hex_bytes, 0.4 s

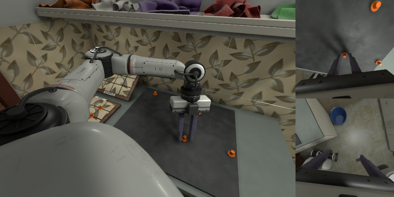R 477 256 -170, 0 100 0, 56 0 -83, 128. L 148 440 322, 1 97 -24, 100 0 4, 32. Base. Head 56 38. Camera 476, 0 62 79, 100 0 0

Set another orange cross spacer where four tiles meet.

800800800800800800000800800800800800800F03800800800800800
